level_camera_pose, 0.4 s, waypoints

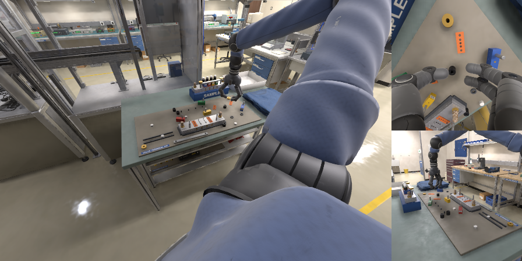R 237 507 846, 0 100 -1, 87 0 -49, 32, tips 0 -28 159, 15 27 160, -15 27 160. Base. Head -48 44. Camera 585, 0 70 72, 100 0 0
R559627462500600499587500451032t500500500i500500500m500500500 B500500500 E500500

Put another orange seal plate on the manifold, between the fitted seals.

R568631472500600500594500465032
